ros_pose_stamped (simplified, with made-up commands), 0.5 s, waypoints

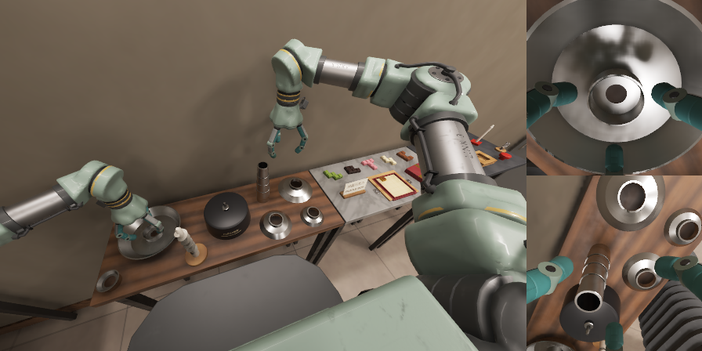R 529 -230 254, 0 0 -100, -100 0 0, 79, tips 0 -48 147, 41 24 147, -41 24 147. L 496 264 54, -1 0 -100, 100 -1 -1, 73, tips 0 44 147, 39 -22 147, -38 -22 147. Base. Camera 103 -24 606, 66 -21 -72, -30 -95 0
right_pose: {position: {x: 0.5294, y: -0.2296, z: 0.2535}, orientation: {x: 0.706, y: -0.709, z: 0.000, w: 0.001}}
right_gripper: {position: 0.0792}
right_thumb: {thumb_x: 0.0000, thumb_y: -0.0480, thumb_z: 0.1468}
right_index: {index_x: 0.0411, index_y: 0.0237, index_z: 0.1468}
right_middle: {middle_x: -0.0411, middle_y: 0.0237, middle_z: 0.1468}
left_pose: {position: {x: 0.4959, y: 0.2644, z: 0.0544}, orientation: {x: -0.710, y: -0.704, z: 0.001, w: 0.003}}
left_gripper: {position: 0.0727}
left_thumb: {thumb_x: 0.0000, thumb_y: 0.0445, thumb_z: 0.1466}
left_index: {index_x: 0.0385, index_y: -0.0220, index_z: 0.1469}
left_middle: {middle_x: -0.0384, middle_y: -0.0221, middle_z: 0.1469}
base: {forward: 0.0000, left: 0.0000, turn_left: 0.000}

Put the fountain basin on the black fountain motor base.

right_pose: {position: {x: 0.5296, y: -0.2301, z: 0.2532}, orientation: {x: 0.706, y: -0.709, z: 0.000, w: 0.001}}
right_thumb: {thumb_x: 0.0000, thumb_y: -0.0478, thumb_z: 0.1468}
right_index: {index_x: 0.0410, index_y: 0.0242, index_z: 0.1468}
right_middle: {middle_x: -0.0410, middle_y: 0.0242, middle_z: 0.1468}
left_pose: {position: {x: 0.4963, y: 0.2628, z: 0.0213}, orientation: {x: -0.710, y: -0.704, z: 0.001, w: 0.003}}
left_gripper: {position: 0.0543}
left_thumb: {thumb_x: 0.0000, thumb_y: 0.0372, thumb_z: 0.1466}
left_index: {index_x: 0.0292, index_y: -0.0169, index_z: 0.1470}
left_middle: {middle_x: -0.0314, middle_y: -0.0178, middle_z: 0.1470}
